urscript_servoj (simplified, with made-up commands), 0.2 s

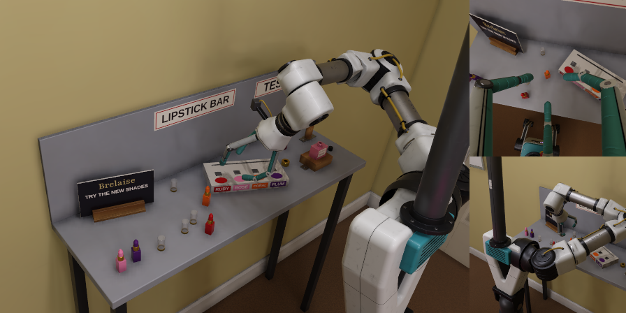R joints 111 36 -80 127 -103 92 21, 488 -25 189, 57 9 -82, -26 -92 -29, 67, tips 0 -38 199, 35 20 199, -35 20 199. Torso joints 278. Base. Camera -152 680 858, 56 -61 -56, -68 -73 11
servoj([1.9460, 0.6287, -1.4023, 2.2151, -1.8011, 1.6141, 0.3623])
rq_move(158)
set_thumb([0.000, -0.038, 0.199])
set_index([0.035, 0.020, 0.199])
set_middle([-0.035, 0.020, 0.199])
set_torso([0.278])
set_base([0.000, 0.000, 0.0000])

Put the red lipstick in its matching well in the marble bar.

servoj([1.9238, 0.6121, -1.4116, 2.2254, -1.8251, 1.5892, 0.3518])
rq_move(188)
set_thumb([0.000, -0.026, 0.199])
set_index([0.025, 0.014, 0.199])
set_middle([-0.025, 0.014, 0.199])
set_base([0.000, 0.000, 0.0001])
